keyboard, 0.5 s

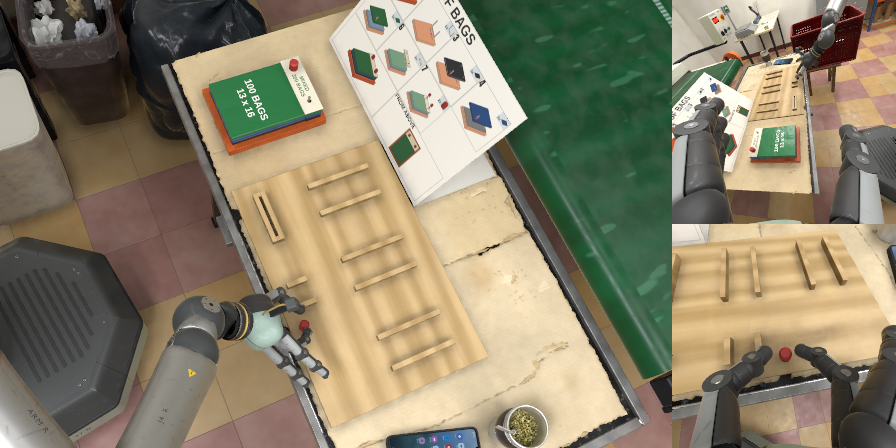R 82 1181 273, 70 69 18, 30 -6 -95, 25, tips 0 -23 145, 23 102 129, 0 20 146, -23 102 130. L -185 884 786, 53 41 -75, -84 35 -40, 126, tips 0 76 145, 23 -74 147, 0 -74 147, -23 -74 147. Base. Camera 2013, 11 93 36, 99 -12 0

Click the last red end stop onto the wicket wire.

R> f20 s1 index 0 0 1 middle 0 2 1
